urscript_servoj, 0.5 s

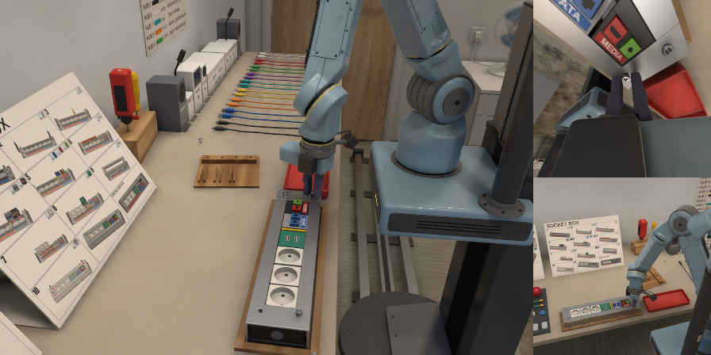R joints -25 27 21 134 -31 27 2, 326 242 913, -1 0 -100, 85 -53 -1, 12. Torso joints 536. Base. Camera 332 1052 1405, 10 -86 -50, -99 -12 1
servoj([-0.4294, 0.4773, 0.3737, 2.3318, -0.5487, 0.4652, 0.0321])
rq_move(213)
set_torso([0.536])
set_base([0.000, 0.000, 0.0000])

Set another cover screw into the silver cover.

servoj([-0.4273, 0.4664, 0.3823, 2.3330, -0.5432, 0.4762, 0.0274])
rq_move(201)
